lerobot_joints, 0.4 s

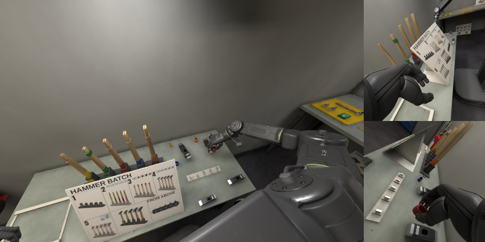R joints 25 73 -54 84 118 -47 -82, 416 -389 128, 0 0 -100, 42 91 0, 16, tips 13 24 104, 19 53 105, 5 51 105, -8 34 51, -17 33 46. L joints 16 90 -44 87 136 -67 -70, 341 442 236, -34 -18 -92, -57 82 4, 23, tips 13 -21 105, 20 -58 105, 5 -57 105, -8 -34 55, -18 -33 49. Torso joints 809. Base. Head -25 44. Camera 127 -35 763, 65 -31 -70, -43 -90 0
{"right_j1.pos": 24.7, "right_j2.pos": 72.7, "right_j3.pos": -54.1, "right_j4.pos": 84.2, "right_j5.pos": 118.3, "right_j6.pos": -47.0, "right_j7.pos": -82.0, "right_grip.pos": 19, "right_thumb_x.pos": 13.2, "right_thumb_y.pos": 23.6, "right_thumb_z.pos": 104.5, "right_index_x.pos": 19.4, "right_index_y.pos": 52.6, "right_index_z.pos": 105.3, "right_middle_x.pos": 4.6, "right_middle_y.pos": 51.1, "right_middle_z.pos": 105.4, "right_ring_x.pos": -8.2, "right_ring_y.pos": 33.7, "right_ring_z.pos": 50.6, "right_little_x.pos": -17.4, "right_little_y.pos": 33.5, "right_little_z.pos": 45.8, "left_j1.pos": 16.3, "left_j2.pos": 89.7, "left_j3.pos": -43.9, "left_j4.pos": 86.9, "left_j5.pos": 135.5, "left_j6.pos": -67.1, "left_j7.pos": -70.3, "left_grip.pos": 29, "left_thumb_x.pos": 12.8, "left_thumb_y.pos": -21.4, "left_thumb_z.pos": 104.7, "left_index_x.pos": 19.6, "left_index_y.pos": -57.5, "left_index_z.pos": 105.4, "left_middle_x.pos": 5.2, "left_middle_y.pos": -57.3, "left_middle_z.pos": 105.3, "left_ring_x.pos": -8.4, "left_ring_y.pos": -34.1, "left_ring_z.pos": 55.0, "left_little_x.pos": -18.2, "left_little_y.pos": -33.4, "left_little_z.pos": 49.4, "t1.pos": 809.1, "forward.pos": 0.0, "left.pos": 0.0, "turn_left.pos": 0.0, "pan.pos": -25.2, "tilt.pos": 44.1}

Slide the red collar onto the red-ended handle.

{"right_j1.pos": 34.2, "right_j2.pos": 72.0, "right_j3.pos": -54.1, "right_j4.pos": 99.9, "right_j5.pos": 107.0, "right_j6.pos": -52.6, "right_j7.pos": -61.9, "right_grip.pos": 1, "right_thumb_x.pos": 13.8, "right_thumb_y.pos": 37.3, "right_thumb_z.pos": 100.6, "right_index_x.pos": 18.7, "right_index_y.pos": 46.8, "right_index_z.pos": 103.6, "right_middle_x.pos": 4.5, "right_middle_y.pos": 43.7, "right_middle_z.pos": 102.4, "right_ring_x.pos": -8.2, "right_ring_y.pos": 33.7, "right_ring_z.pos": 48.6, "right_little_x.pos": -17.4, "right_little_y.pos": 33.5, "right_little_z.pos": 43.8, "left_j1.pos": 16.3, "left_j2.pos": 89.7, "left_j3.pos": -43.9, "left_j4.pos": 87.0, "left_j5.pos": 135.6, "left_j6.pos": -67.1, "left_j7.pos": -70.4, "left_grip.pos": 29, "left_thumb_x.pos": 12.7, "left_thumb_y.pos": -21.5, "left_thumb_z.pos": 104.7, "left_index_x.pos": 19.6, "left_index_y.pos": -57.7, "left_index_z.pos": 105.4, "left_middle_x.pos": 5.2, "left_middle_y.pos": -56.6, "left_middle_z.pos": 105.2, "left_ring_x.pos": -8.5, "left_ring_y.pos": -34.3, "left_ring_z.pos": 54.9, "left_little_x.pos": -18.0, "left_little_y.pos": -33.5, "left_little_z.pos": 49.0, "t1.pos": 809.1, "forward.pos": 0.0, "left.pos": 0.1, "turn_left.pos": 0.0, "pan.pos": -25.2, "tilt.pos": 44.1}
